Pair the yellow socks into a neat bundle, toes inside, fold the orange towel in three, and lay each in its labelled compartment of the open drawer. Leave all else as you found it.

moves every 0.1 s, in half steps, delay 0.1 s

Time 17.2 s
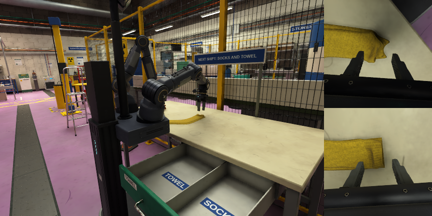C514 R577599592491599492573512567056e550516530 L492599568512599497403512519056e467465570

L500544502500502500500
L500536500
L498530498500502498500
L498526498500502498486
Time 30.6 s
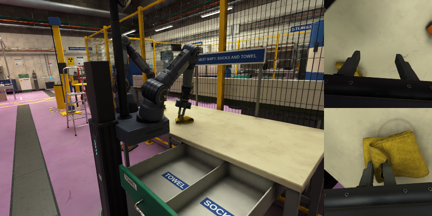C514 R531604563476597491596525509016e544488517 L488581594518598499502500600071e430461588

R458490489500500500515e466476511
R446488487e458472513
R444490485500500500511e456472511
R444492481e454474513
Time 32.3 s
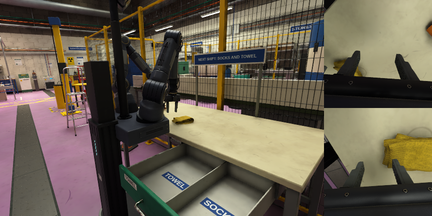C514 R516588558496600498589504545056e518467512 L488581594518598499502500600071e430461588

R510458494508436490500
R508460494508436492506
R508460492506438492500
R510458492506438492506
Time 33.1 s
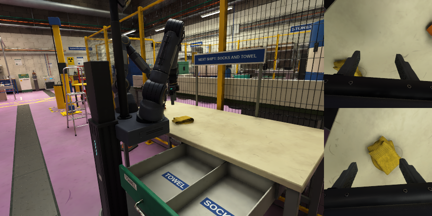C514 R520570556506599512517487598085e520460491 L488581594518598499502500600071e430461588

R508458492506436492500
R508458492506436492507
R508456492506436492500
R508456492506434492506
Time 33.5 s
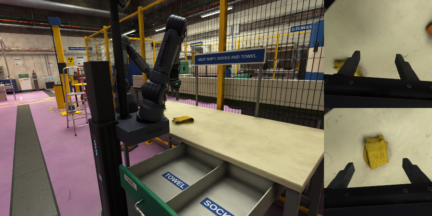C514 R522561555504598519470483594098e521459479 L488581594518598499502500600071e430461588

R506456492506434492500
R506456492506436492506
R506456492506436492500
R506460492506440494500
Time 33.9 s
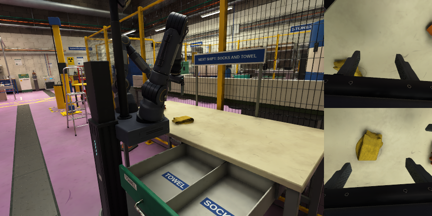C514 R524552554499597525430482569110e521459470 L488581594518598499502500600071e430461588

R504474494504460496500
hold
hold
hold
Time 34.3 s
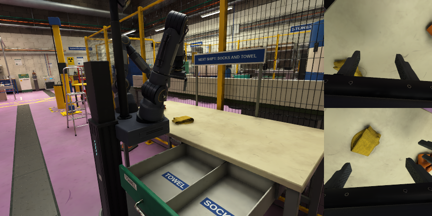C514 R525547553495596527412483545110e520459466 L488581594518598499502500600071e430461588

hold
hold
B500506500
B500516500
B499528500
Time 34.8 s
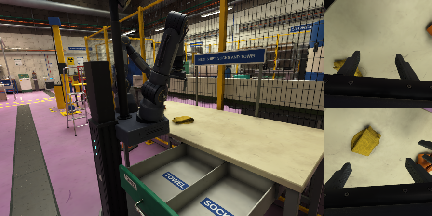C514 R525547553495596527413483545110e520459466 L488581594518598499502500600071e430461589

B499539501
B498549501
B498557501
B498561501
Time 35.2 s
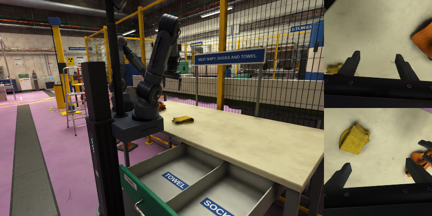C514 R515547565495596527412483545110e510459478 L478581606518598500502500600071e420461600

B499565501
B499568501
B498568501
B498564501
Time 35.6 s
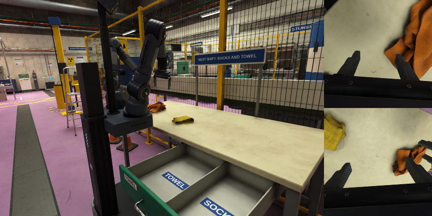C514 R500547583495596527412483545110e492459499 L462581624518598500502500600071e402461621

B498560501
B499553501
B499546500
B499536500
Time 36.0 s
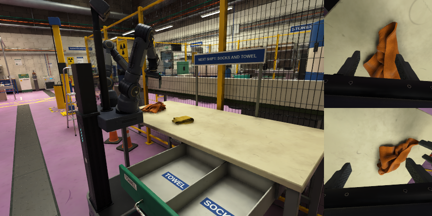C514 R480547606495596526412483545110e476459519 L442581647518598499501500600071e385461640

B499524500
B500513500
hold
hold
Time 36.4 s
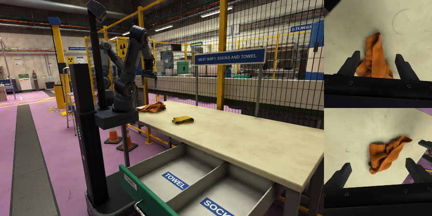C514 R473547614495596526412483545110e468459527 L435581655518598499501501600071e378461649

hold
hold
hold
hold
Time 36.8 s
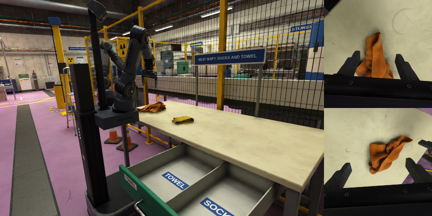C514 R473547614495596526412483545110e468459527 L435581655518598499501500600071e378461649

hold
L494542500500508500491
L490584500500514500479
L494590500500512500500
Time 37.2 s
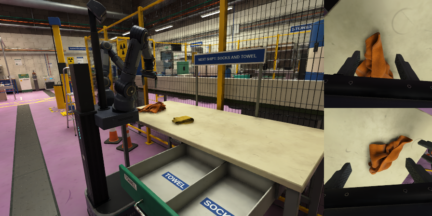C514 R473547614495596526412483545110e468459527 L435584655518598499503500600071e380462651

L500570500500506500476
L504554498
L506546498
L504534498
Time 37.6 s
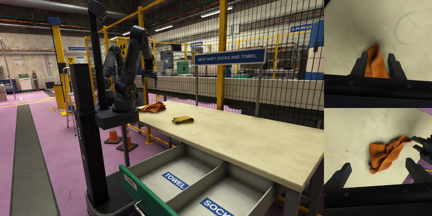C514 R473547614495596526412483545110e468459527 L435599656517598498509501600040e398469658

L504528498
L504524498
L502522498
L502514498
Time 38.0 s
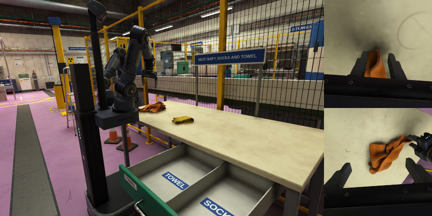C514 R473547614495596526412483545110e468459527 L436607655517598498509501600040e407473658

L500504500
hold
L498498500502500500460
hold
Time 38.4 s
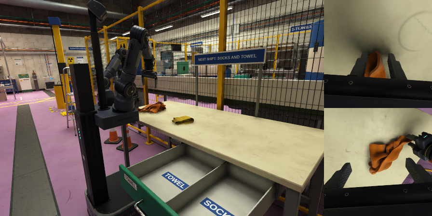C514 R473547614495596526412483545110e468459527 L436609656517598498509501600040e410475658

hold
hold
hold
hold
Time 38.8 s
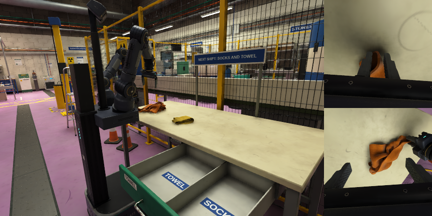C514 R473547614495596526412483545110e468459527 L436609656517598499509500600016e411474657

hold
hold
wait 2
L504468506500504502500
L510438514500510506500
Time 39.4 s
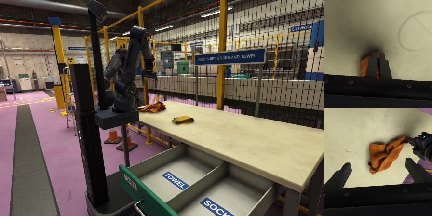C514 R473547614495596526412483545110e468459527 L436609656517599499509500600003e411474657

L510424518502512510500
L512424520502512510500
L519424524502516508500
L527426533500520506500
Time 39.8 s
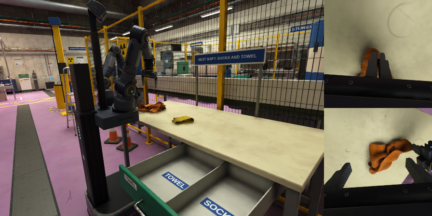C514 R473547614495596526412483545110e468459527 L439595659511599498516500599003e394468659

L535430539500522502500
L541432545500522500500
L543434545500524500500
L545432547500524500500
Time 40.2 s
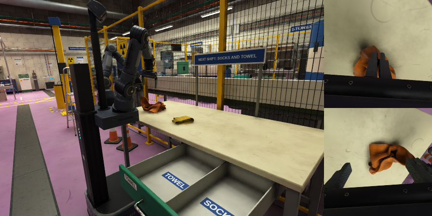C514 R473547614495596526412483545110e468459527 L446580667509600497531500595003e386467659

L543432545500524500500
L543434543500522500500
L541434539500518500500
L539434533502514500500
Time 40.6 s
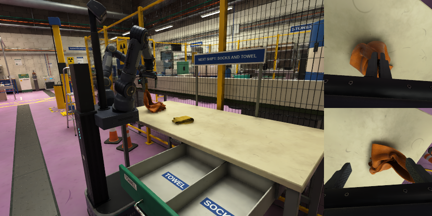C514 R473547614495596526412483545110e468459527 L456565677508600495547501589003e386468660

L539430529502510498500
L541432527500510500500
L543434525500510500500
L546438519500510500500
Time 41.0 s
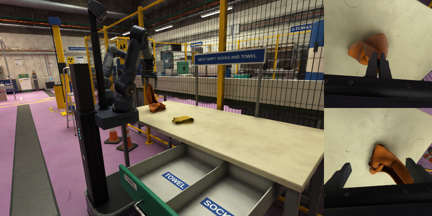C514 R473547614495596526412483545110e468459527 L464551684507600495554500584003e390469661

L550444511502508498500
L554454503
L554464495500502500500
L554474489500502500500
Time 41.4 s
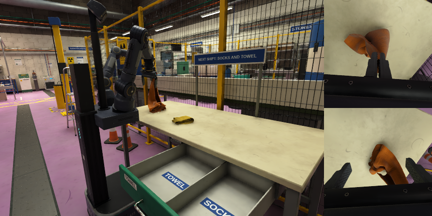C514 R473547614495596526412483545110e468459527 L475540687508600495558500581003e398472662

L552480483
L552482481
L555484479
L556486479
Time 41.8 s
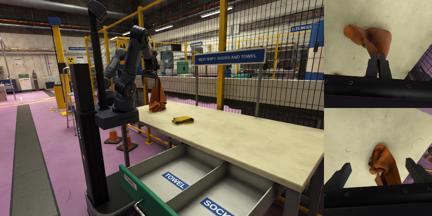C514 R473547614495596526412483545110e468459527 L487535684507600495559500581003e408476661

L555486479
L550486481
L530490489
hold
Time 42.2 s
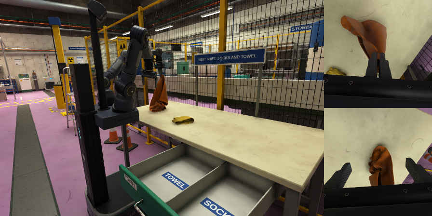C514 R473547614495596526412483545110e468459527 L499532680507600495559500581003e420482659

hold
hold
L498498498
hold
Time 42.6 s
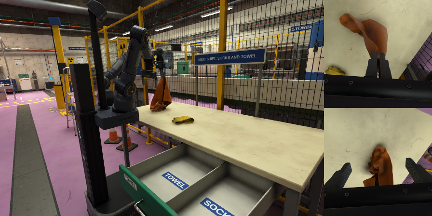C514 R473547614495596526412483545110e468459527 L500532680507600495559500581003e422483658

hold
hold
hold
hold
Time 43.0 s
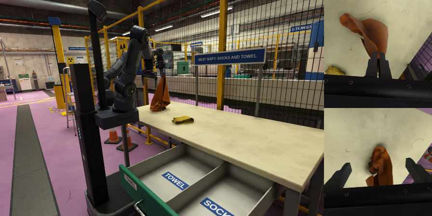C514 R473547614495596526412483545110e468459527 L500532680507600495559500581003e422483658

hold
hold
hold
hold
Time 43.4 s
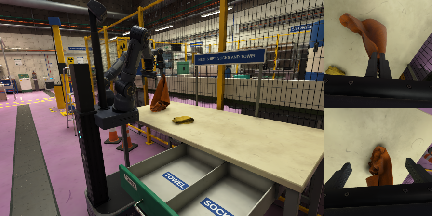C514 R473547614495596526412483545110e468459527 L500532680507600495559500581003e422483658

hold
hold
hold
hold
